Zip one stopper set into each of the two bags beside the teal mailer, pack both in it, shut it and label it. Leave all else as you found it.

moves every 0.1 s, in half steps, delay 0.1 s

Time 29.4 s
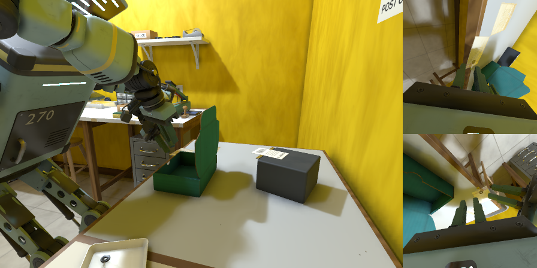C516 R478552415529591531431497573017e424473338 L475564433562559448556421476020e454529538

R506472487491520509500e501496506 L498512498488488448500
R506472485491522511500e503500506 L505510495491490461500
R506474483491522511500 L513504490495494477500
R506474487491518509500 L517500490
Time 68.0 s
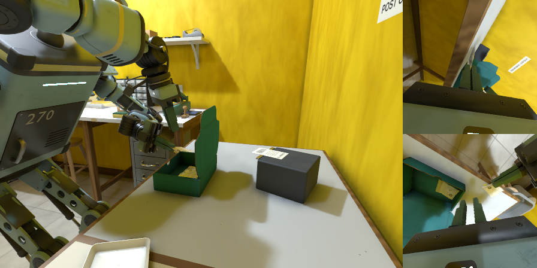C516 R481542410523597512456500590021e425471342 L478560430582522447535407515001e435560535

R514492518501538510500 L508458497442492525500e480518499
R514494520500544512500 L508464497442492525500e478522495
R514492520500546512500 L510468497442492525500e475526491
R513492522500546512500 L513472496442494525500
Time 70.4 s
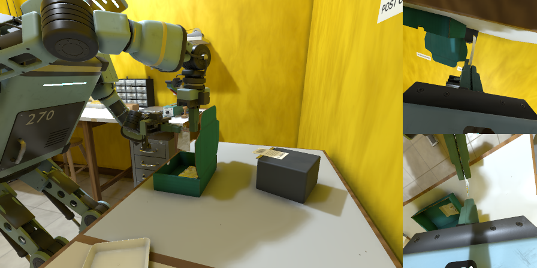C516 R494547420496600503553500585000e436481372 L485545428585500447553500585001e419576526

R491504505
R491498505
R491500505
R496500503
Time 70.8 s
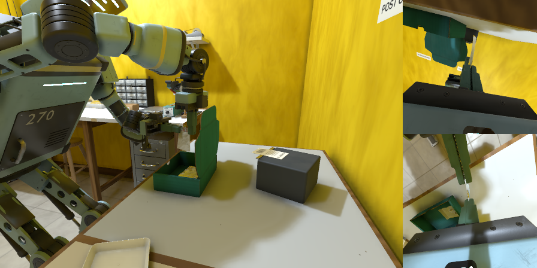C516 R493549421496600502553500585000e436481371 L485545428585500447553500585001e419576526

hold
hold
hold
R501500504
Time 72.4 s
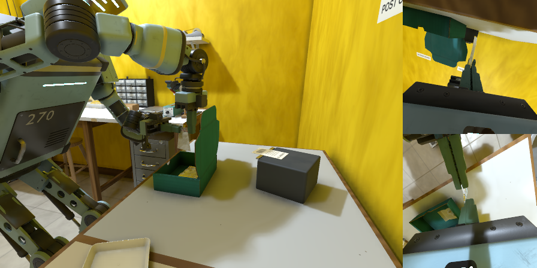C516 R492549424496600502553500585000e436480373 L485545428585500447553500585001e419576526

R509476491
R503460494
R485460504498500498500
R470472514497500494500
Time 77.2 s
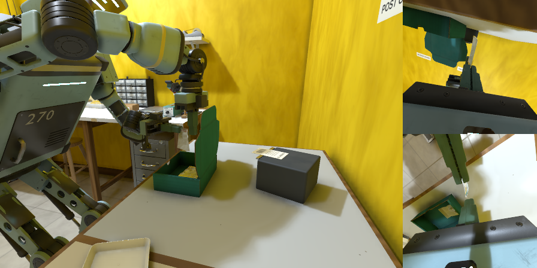C516 R494549421500600500555500584000e436480372 L485545428585500447553500585001e419575526

hold
R498500502
R489502507
R478502513e494484497
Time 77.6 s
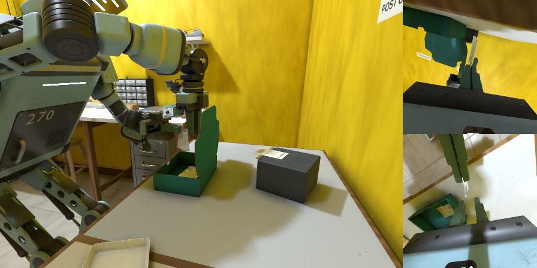C516 R494549421500600500553500585022e436480372 L485545428585500447553500585001e419575526

R469502518e494480499
R467502522
R474502517
R483500510500500500497
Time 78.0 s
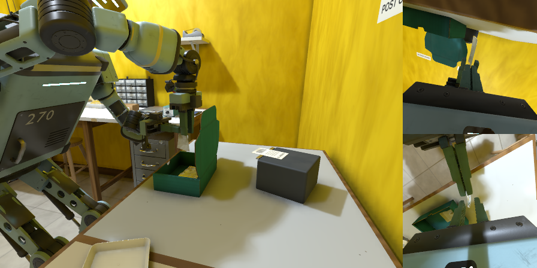C516 R488550425500600500553500585022e435477372 L485545428585500447553500585001e419576526

hold
R498498502500500500497
hold
R500500500500500500497
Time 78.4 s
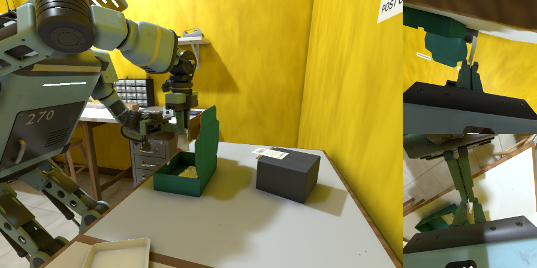C516 R486550426500600500553500585016e434476371 L485545428585500447553500585001e419576526

hold
R500502500500500500497
hold
R500500500500500500497
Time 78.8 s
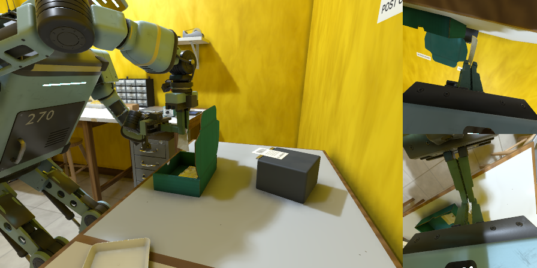C516 R486550426500600500553500585010e434476371 L485545428585500447553500585001e419576526

hold
R500500500500500500497
hold
R502500500
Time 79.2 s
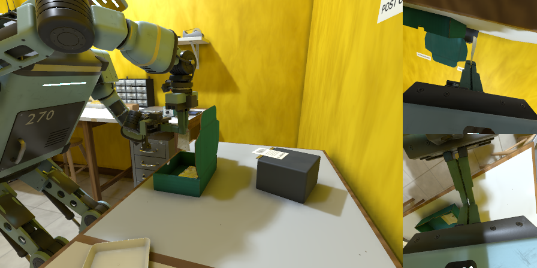C516 R486550426500600500553500585002e434476371 L485545428585500447553500585001e419576526

R506500497
R513498492
R518498486500500498507
R524498483
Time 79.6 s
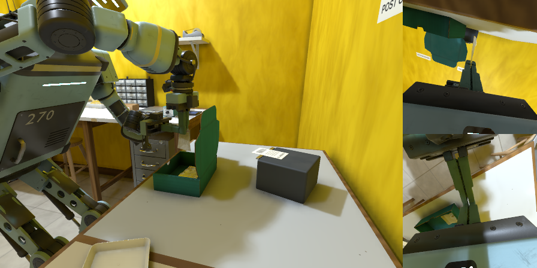C516 R487550426499600500553500585002e435477371 L486545428585500447553500585001e419575525

R527498481
R527498481 L494500503
R527498481
R524498483
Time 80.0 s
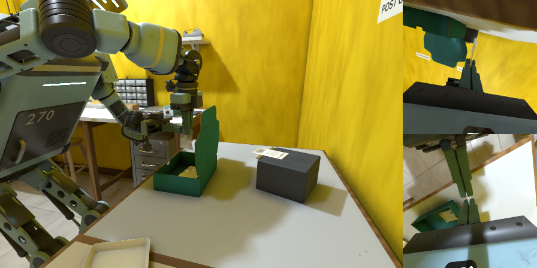C516 R490549424499600501553500585002e435479371 L486545428585499447553500585001e419575525

R518498486
hold
hold
hold
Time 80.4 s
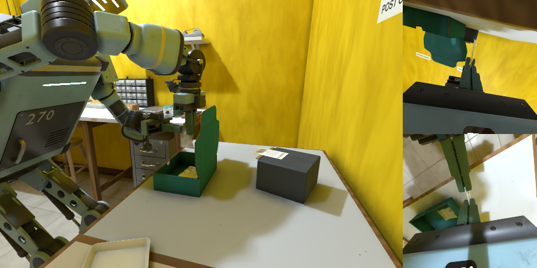C516 R492549423499600501553500585002e436480372 L486545428585499447553500585001e419575525

hold
R509500491498502498510
R509500491498502498507
R504500497
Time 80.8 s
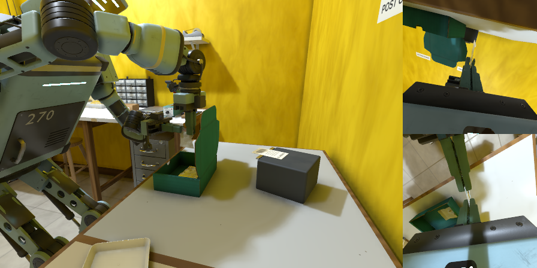C516 R493549422499600500553500585008e436480372 L486545428585499447553500585001e419575525

hold
R493500505
R480502514
R480502516e494484501
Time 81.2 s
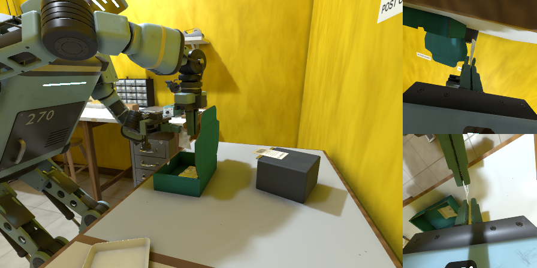C516 R493549422500600500553500585007e436479372 L485545428585500447553500585001e419576526

hold
R498500502
hold
R500500500500500500493
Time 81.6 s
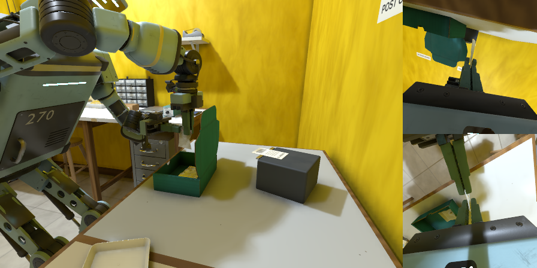C516 R490550424500600500553500585007e435477372 L485545428585500447553500585001e419575526

hold
hold
hold
R500500500500500500507
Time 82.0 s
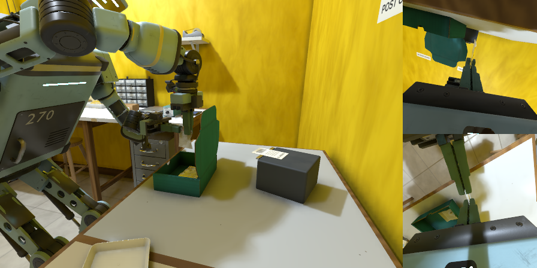C516 R490550424500600500553500585001e435477372 L485545428585500447553500585001e419575526

hold
hold
hold
R491500505
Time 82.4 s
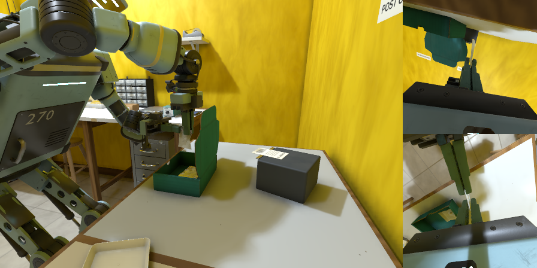C516 R490550424500600500553500585007e435477372 L485545428585500447553500585001e419575526

R478500513
R478500513
R489500507
hold
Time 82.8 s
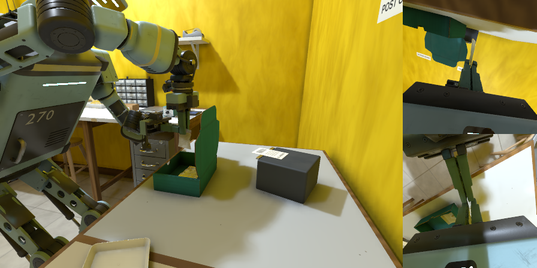C516 R486550426500600500553500585007e435476371 L485545428585500447553500585001e419575526

hold
R500500500500500500493
hold
hold
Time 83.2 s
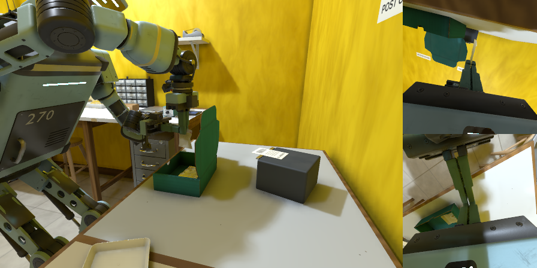C516 R486550426500600500553500585002e435476371 L485545428585500447553500585001e419575526

hold
hold
hold
L500500500500500500514
hold
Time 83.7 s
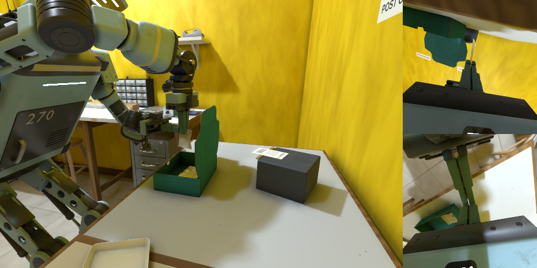C516 R486550426500600500553500585002e435476372 L485545428585500447553500585007e419575526

hold
hold
R500498498500498500500 L498500504
R501496494500496498500 L491500509
R505486478501492492500 L488498515501500504500
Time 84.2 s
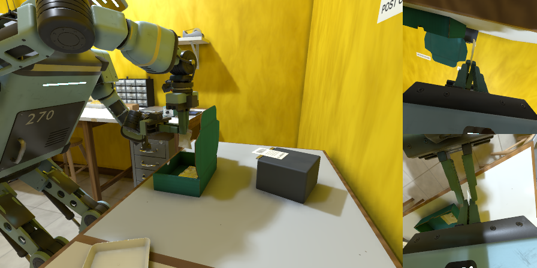C516 R486550426500600500553500585002e434476371 L485545428585500447553500585015e419575526

R510474457502484484500 L491498521503498508500
R514464435505476478500 L499496522505496511500
R516456421506470472500e461462406 L512496520508492517500
R513464413509472475500e455474395 L520494519510492519500
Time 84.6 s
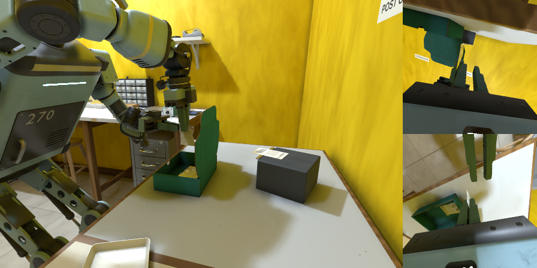C516 R488544417511599502542493590002e431471360 L483544433585505448552501586015e419574529

R505480410515478480500e456508384 L520496519511492522500
R499500411520486486500e457538380 L520496519511492522500
R494516417521492491500 L520494517509492521500
R494532433521496493500 L520494519509490521500
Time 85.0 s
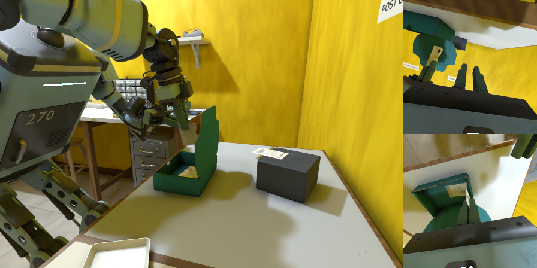C516 R490540398526595516524478594002e422472336 L487543437586523455546502589015e427571527

R500552456519496494500 L520494519509490521500
R504562472517496494500 L520496519511492522500
R503564480515496494500 L520496519511492522500
R500558482513498496500 L518494518510492519500
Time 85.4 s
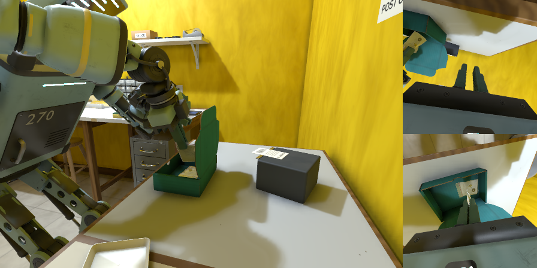C516 R490550387529590531520463591002e415483321 L492542441584540463540503592015e435567522

R499550480510498497500e488536480 L518494518510492519500
R497542477508498497500e490526483 L518494520509490521500
R495536477 L516494518509492521500
R493528479 L514494516508494517500
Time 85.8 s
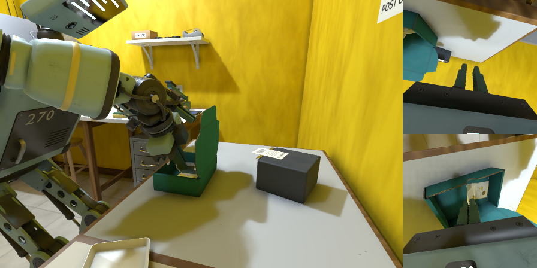C516 R489561382531587539517455588002e413492316 L495541445578555471533502594015e442562517

R494520483 L510496513506494513500
R497510490500500500512 L507496507505496507500
hold
hold
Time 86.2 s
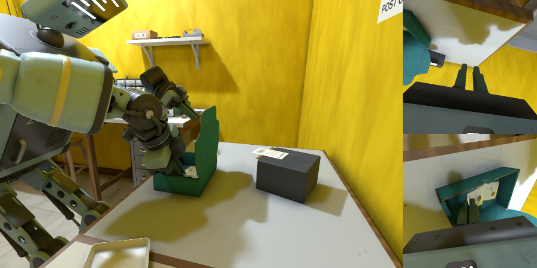C516 R488566378531586539517454587004e411495314 L498540448573564477530500595015e446559514

hold
R500500500
hold
hold
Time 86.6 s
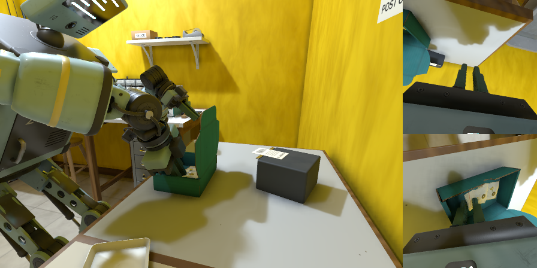C516 R488566378531586539517454587014e411495314 L498540448573564477530500595015e446558514

hold
R498490498 L503498494500506502513
R495476495498500502500 L508496487502516502500
R487456492494502503500 L513492475504528502500
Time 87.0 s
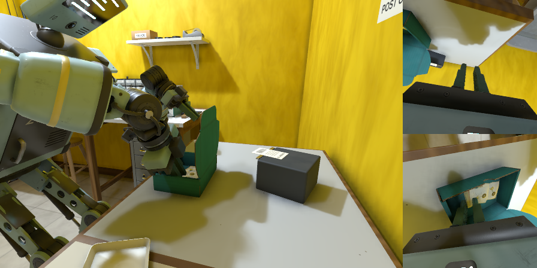C516 R488565378531586539517454587014e411494314 L498540447572565476531500595025e446558514

R477440487490502503500 L518488466506538503500
R472426484486498502500e478448495 L519484462508544503500
R472420484483494504514e480446499 L519482460508546503500
R481422492483480504500e493456509 L521484458505548505500
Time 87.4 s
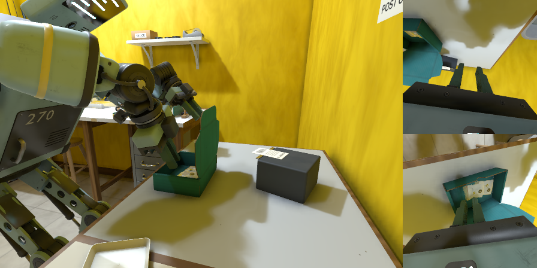C516 R484553376530590533517461590014e407486312 L502537440563568461555497583028e449554514

R494428499481462504500e508466519 L521486458507548505500
R509432507480448501500e524472531 L521484460507548505500
R519434512480438501500 L519482462508548503500
R523438513480436501500 L519484462508548503500
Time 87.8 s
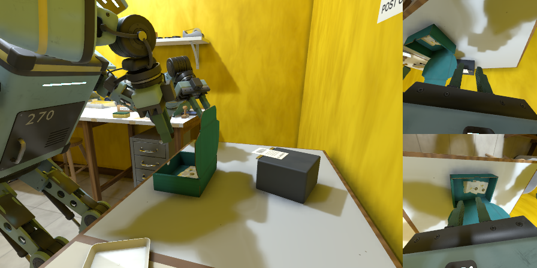C516 R482536375521594526493475596028e408478316 L506533431542572446582495557028e455546511

R523440513480436501500 L519484462507548505500
R527442509480434501500e541478560 L519484464505548505500
R533448506480434499500e542478566 L519486464508548503500
R544462504480434499500e545490572 L520486466508548503500
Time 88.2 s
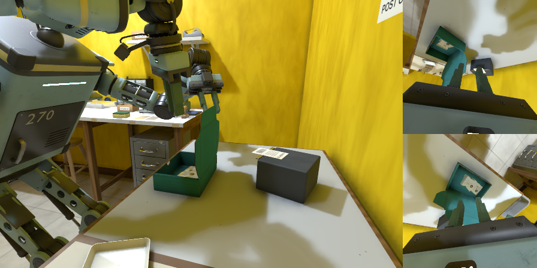C516 R487522377508598519448488584028e417474327 L510530423518577438597496523028e461536503

R553476497480434499500e550498581 L520484466508546503500
R557488493482440502500 L520486470508544503500
R556492491482446500500 L517486474506540503500
R543496491486458498500 L514490482506528501500
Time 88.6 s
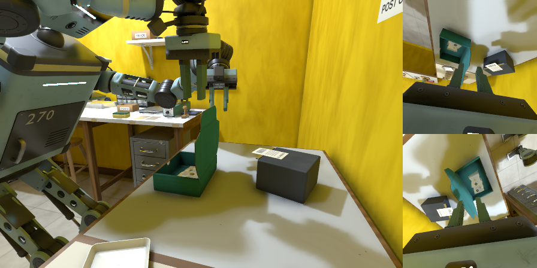C516 R498516377500600507414497551028e427473345 L514526415493580441599499487028e466521490

R529496494490472499500 L510494487504518501500
R515498496494486499500 L505498495502510500500
R506500499 L502500498
hold
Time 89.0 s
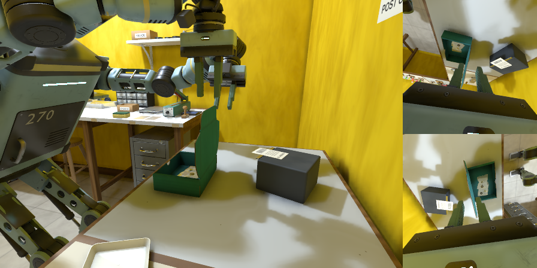C516 R505515376499600500404499529028e432475357 L516525412483582445595500470028e466509481

L500500500
hold
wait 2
R502500498
hold
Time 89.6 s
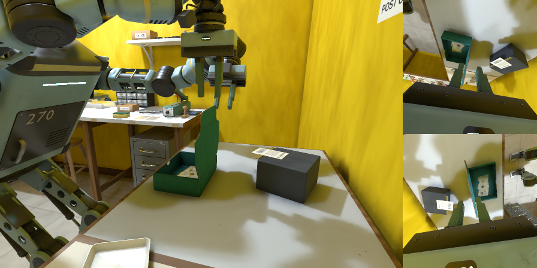C516 R505515376500600500404500529028e432475357 L516525412483582445596500470028e466509481

hold
hold
R488504502499500492472
R473508505496500485500
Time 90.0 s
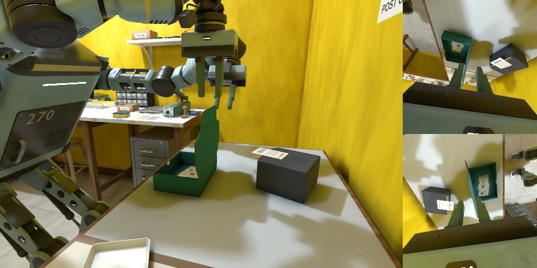C516 R505516376501600500404501529026e432475357 L516525412483582445596500470028e466509481

R463510503494500481500
R461516507495500479500e456476430
R459522507493500477500
R463536507491500475500
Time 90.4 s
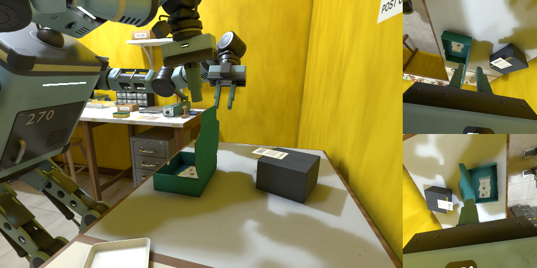C516 R497519377516599495406517529000e424471341 L516525412483582445596500470028e466509481

R471562504492500471500
R482584502492498471500
R490596499493498475500e493522475
R501598496494500483500
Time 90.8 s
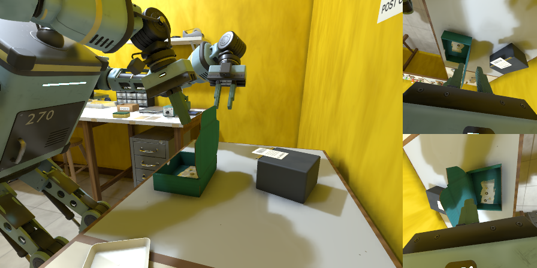C516 R492533378537592489412539527000e418472330 L516525412483582445596500470028e466509481

R509598495497500492500
R513592496499500496500
R513582496
R508562497e515528508
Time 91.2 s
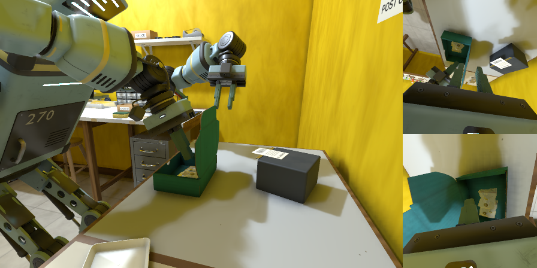C516 R494554377543589486415546526000e420480329 L517525412483582445596500470028e466509481

R504540499
R502520500
hold
hold
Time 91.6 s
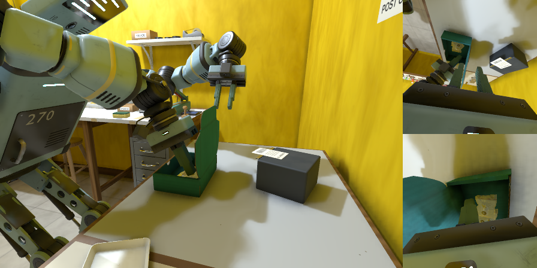C516 R495562376543589486415546526000e423485330 L516525412483582445596500470028e466510481

hold
hold
R498512502
R498526504
R498528502
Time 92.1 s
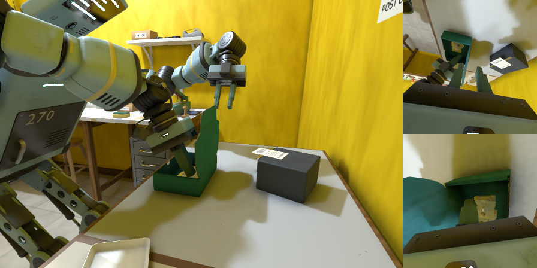C516 R494564377543589486415546526000e423486330 L516525412483582445596500470028e466510481

R498520500
R500514500
R500510498
R500512498
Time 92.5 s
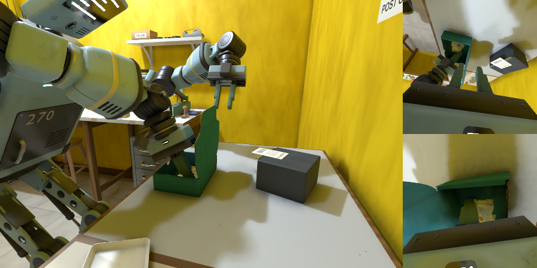C516 R494567377544589486415546526000e424488330 L516525412483582445596500470028e466510481

R500516498
hold
hold
R500510498
R500502498
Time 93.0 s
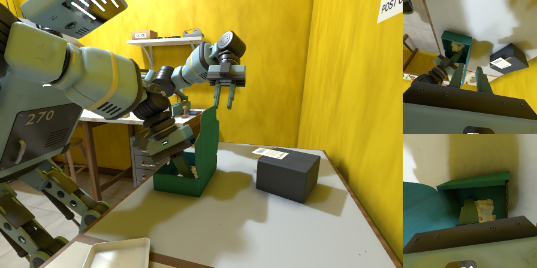C516 R494567377544589487415546526000e424489330 L516525412483582445596500470028e466510481

R500488498
R500474500e496480501
R502466502
R502470502
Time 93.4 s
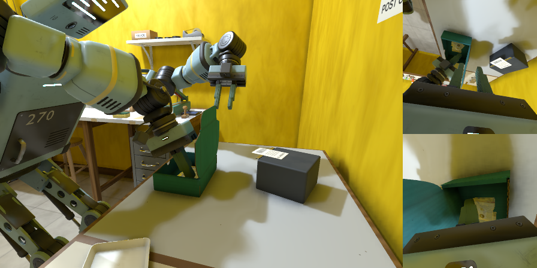C516 R494563377544589486415546526000e423486330 L516524412483582445596500470028e466509481

R502482500
R500494498
hold
hold
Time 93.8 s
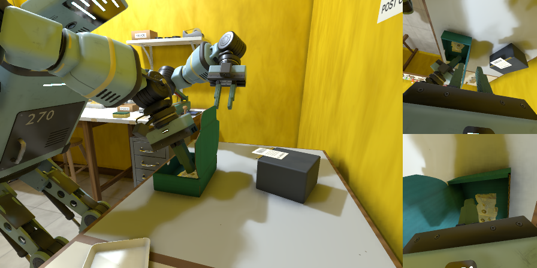C516 R495561377544589486415546526000e423485330 L516525412483582445596500470028e466509481

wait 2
R496486501
R490466503500500500528
R485442504
R485422504e480456496
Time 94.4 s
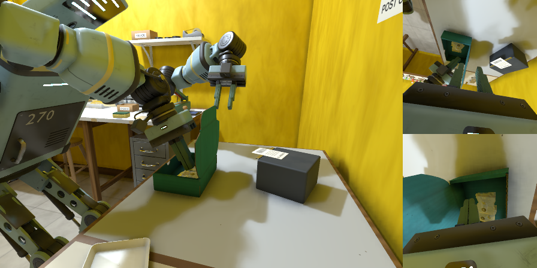C516 R494557377543589486415546526007e422483329 L517525412483582445596500470028e466509481

R489410505502500502500e480452499
R494406503503500506500e482458502
R500408502504500515500e489462511
R506408501505500521500
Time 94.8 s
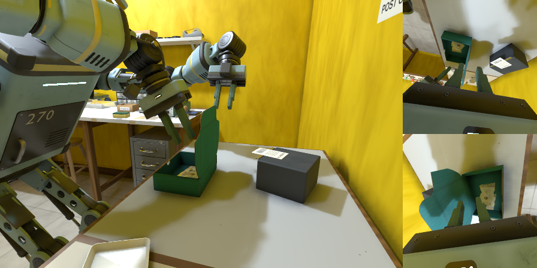C516 R491538378542590487414544527028e417473328 L516525412483582445596500470028e466509481

R516416500509500527500
R526430499510500532500
R535454496508500529500
R539476495507500525500
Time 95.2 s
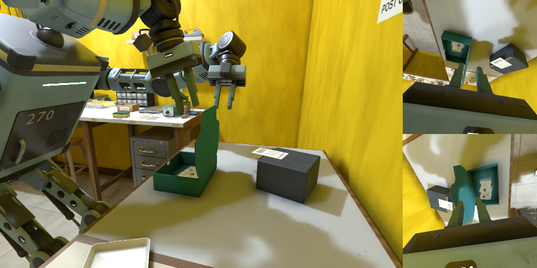C516 R494520378523597493407524529028e420469335 L516525412483582445596500470028e466509481

R541486493507500523500
R539490493505500521500
R533492492504500517500
R521496495503500508500
